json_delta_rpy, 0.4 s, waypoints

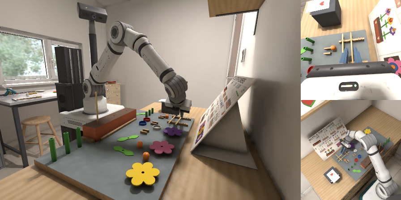R 616 11 65, -5 70 -71, 100 -2 -8, 16. Camera 748 -665 281, -39 90 -21, 91 40 2

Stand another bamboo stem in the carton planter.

{"arm": {"position": {"x": 0.7, "y": 0.0, "z": -25.8}}}
